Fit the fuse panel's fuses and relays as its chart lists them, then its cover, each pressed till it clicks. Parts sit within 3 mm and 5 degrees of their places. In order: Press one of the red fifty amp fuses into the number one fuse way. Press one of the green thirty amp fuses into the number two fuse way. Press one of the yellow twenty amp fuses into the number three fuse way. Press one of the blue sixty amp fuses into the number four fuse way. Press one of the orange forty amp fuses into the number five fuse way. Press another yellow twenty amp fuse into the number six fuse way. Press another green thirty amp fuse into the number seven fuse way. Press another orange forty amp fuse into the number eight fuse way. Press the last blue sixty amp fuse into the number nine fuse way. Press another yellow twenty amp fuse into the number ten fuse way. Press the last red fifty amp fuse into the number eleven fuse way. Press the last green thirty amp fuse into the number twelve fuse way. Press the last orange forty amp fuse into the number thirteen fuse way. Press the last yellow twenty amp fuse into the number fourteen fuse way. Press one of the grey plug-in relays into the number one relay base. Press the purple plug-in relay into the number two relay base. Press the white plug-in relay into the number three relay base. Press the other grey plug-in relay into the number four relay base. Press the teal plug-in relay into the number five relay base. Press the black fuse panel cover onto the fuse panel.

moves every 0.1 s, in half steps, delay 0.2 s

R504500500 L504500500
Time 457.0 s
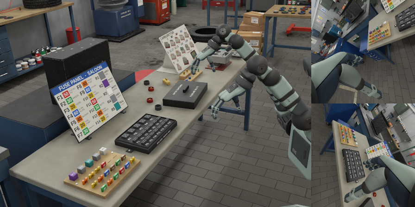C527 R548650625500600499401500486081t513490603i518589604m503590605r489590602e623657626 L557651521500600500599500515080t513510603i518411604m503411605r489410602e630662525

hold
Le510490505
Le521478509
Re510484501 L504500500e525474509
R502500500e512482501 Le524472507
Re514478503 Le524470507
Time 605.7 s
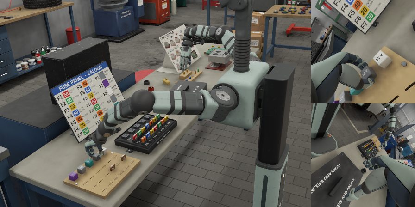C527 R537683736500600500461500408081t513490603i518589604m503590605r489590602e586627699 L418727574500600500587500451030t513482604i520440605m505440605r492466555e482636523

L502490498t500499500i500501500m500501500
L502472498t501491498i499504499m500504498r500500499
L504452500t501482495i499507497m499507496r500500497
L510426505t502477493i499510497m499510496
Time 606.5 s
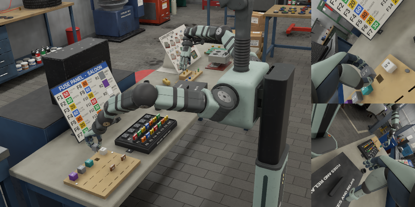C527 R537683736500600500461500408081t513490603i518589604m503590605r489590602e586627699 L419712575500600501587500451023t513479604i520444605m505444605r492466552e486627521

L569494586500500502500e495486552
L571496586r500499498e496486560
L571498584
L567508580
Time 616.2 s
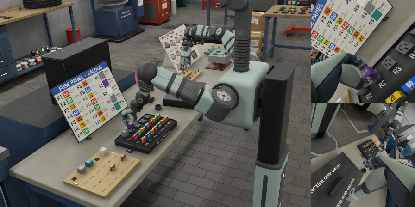C527 R537683736500600500461500408081t513490603i518589604m503590605r489590602e586627699 L455715624499600501587501451022t513480604i519444605m505445605r491464547e487623559

L502498498500502500500
L502500498500504502500
L500502498498504504500t500479494
L500506498
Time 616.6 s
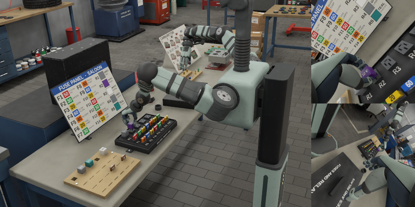C527 R537683736500600500461500408081t513490603i518589604m503590605r489590602e586627699 L455715624499600501587501450022t513480604i519444605m505445605r491464547e487623559

L502510498500502500500
L502512498
L500510496
L502508496
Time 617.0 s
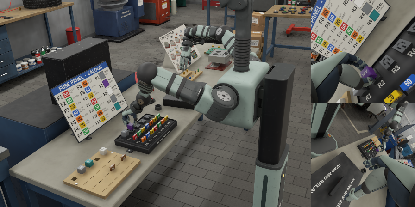C527 R537683736500600500461500408081t513490603i518589604m503590605r489590602e586627699 L455717625497600500586502448022t512480604i519445605m505444605r491464547e487623560

hold
L500508496
Lt502478493m500510496
Lt503473490i499513496m500512495
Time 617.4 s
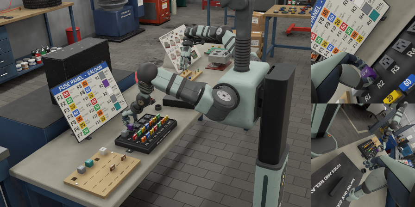C527 R537683736500600500460500408081t513490603i518589604m503590605r489590602e586627699 L455717625497600501586503448022t512480604i519445605m505445605r491464547e487624560

L502518494t506458477i498522491m499520490r500500501
L502530494t509450465i497528486m499526485
L500534494
L499538490t509450464i496530485m503527485
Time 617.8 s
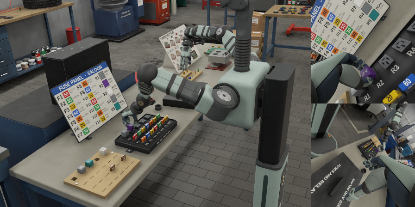C527 R537683736500600500461500408081t513490603i518589604m503590605r489590602e586627699 L455718625497600501586503448021t512479604i519445605m501445604r491464547e487624560

L500538492r500500499
hold
hold
hold
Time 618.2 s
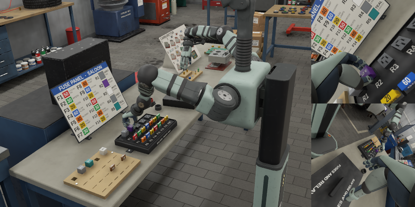C527 R538683736500600500461500408081t513490603i518589604m503590605r489590602e585627699 L455720624496600501586504449021t512479604i520445605m505445604r491464547e486626560

L502514494t504469488i498516495m500515494
L502500494t500499500i500500501m500501500
L502496494t500501500i499500500m499500500
L504492496i500499500m499500500
L504474494t499499499i500499499m500499499
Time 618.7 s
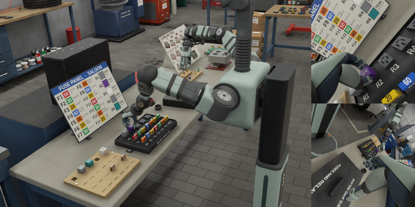C527 R537684736500600500460500408081t513490603i518589604m503590605r489590602e585627699 L455720624497600500586502448022t513480604i520445605m505445605r491464547e487625560

L499454488t500500499
L476452463t500504499i500496499m500496499r500500501e497480456
L452464437500498500500t500507500i500492500m500491500r500501504e492490434
L437484420500498498500i500491501m501490501r500502505
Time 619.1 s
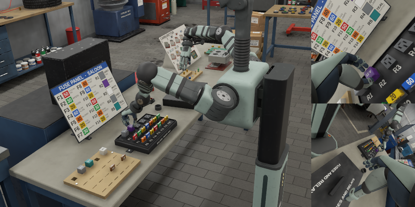C527 R537683736500600500460500408081t513490603i518589604m503590605r489590602e586627699 L455715624497600500586502448025t512481604i520443605m504443604r491464547e488622558

L433498414500498498500t500504501m501494501r500502506
L433504412500498498500t500501501
L435502414500498498500r500500503
L435502414500498498500r500500502
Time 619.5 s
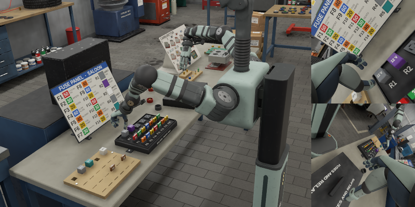C527 R537683736500600500461500408081t513490603i518589604m503590605r489590602e586627699 L442710608498600500586501449041t512488604i520434606m505434605r492466552e486621543

L437508418
L454536437
L474564461e482550493
L489566483
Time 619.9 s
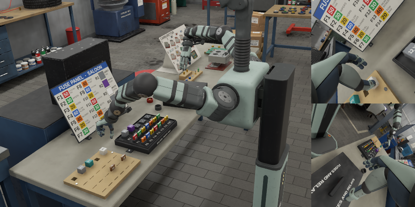C527 R537683736500600500461500408081t513490603i518589604m503590605r489590602e586627699 L428711590500600500587500450041t512488604i520434606m505434605r492466555e485624530

L498550494
L502526500
hold
hold
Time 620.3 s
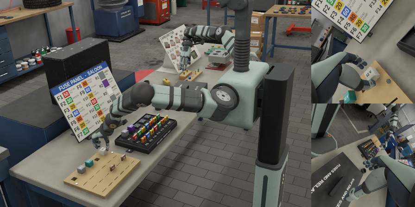C527 R537683736500600500461500408081t513490603i518589604m503590605r489590602e586627699 L424724585500600500587500450041t512488604i520434606m505434605r492466555e482632530

hold
L502504498t500498500i500503500m500502500
L502506498t500495500i500506500m500505500
L502504498
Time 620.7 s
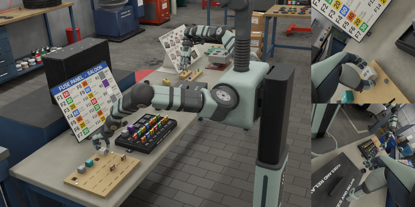C527 R537683736500600500461500408081t513490603i518589604m503590605r489590602e586627699 L424725585500600500587500450041t512488604i520434606m505434605r492466555e482633530

Lt500495500i500507499m500505500
Lt500496500i500507500m500505500
Lt500496500i500506500m500505500
L502498498t500496500i500505500m500505500
